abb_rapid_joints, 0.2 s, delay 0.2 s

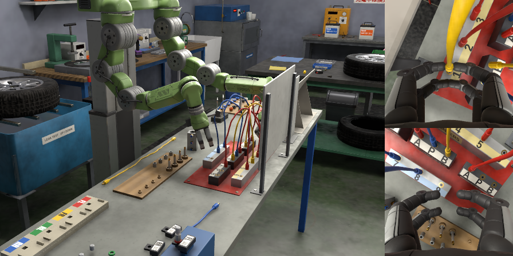R joints 5 -27 65 75 54 -126 98, 486 -188 104, 22 15 -96, 57 -82 0, 27, tips 19 -22 130, 18 21 131, -18 22 130, -18 -22 131. L joints -1 24 35 33 53 -98 52, 660 90 55, 17 -39 -91, -92 -39 0, 9, tips 19 13 131, 18 -12 131, -18 -4 131, -18 6 130. Torso joints 800. Base. Camera 1134 -1559 720, -43 84 -34, 89 46 1
T_ROB_R: MoveAbsJ [4.6,-27.2,65.0,75.1,54.1,-125.5,98.0], vmax, fine, tool0;
T_ROB_R: g_MoveTo 27.1;
T_ROB_R: Set_thumb [18.8,-21.8,130.4];
T_ROB_R: Set_index [18.4,21.3,130.7];
T_ROB_R: Set_middle [-18.4,22.0,130.3];
T_ROB_R: Set_ring [-18.4,-21.9,130.7];
T_ROB_L: MoveAbsJ [-1.0,23.7,35.2,32.8,52.8,-97.8,52.4], vmax, fine, tool0;
T_ROB_L: g_MoveTo 8.9;
T_ROB_L: Set_thumb [18.7,12.8,130.5];
T_ROB_L: Set_index [18.4,-12.2,130.8];
T_ROB_L: Set_middle [-18.4,-4.4,130.5];
T_ROB_L: Set_ring [-18.4,5.6,130.2];
Set_torso [799.7];
Set_base [0.0,0.0,0.0];

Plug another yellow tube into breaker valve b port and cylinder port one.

T_ROB_R: Set_index [18.4,21.3,130.6];
T_ROB_R: Set_middle [-18.4,22.1,130.2];
T_ROB_R: Set_ring [-18.4,-22.7,130.6];
T_ROB_L: MoveAbsJ [-0.8,23.6,34.6,32.7,52.5,-96.9,51.6], vmax, fine, tool0;
T_ROB_L: g_MoveTo 0.0;
T_ROB_L: Set_thumb [18.6,3.5,125.3];
T_ROB_L: Set_index [15.4,3.9,120.8];
T_ROB_L: Set_middle [-18.4,9.8,120.4];
T_ROB_L: Set_ring [-18.4,-8.9,120.9];
Set_base [0.0,0.1,0.0];
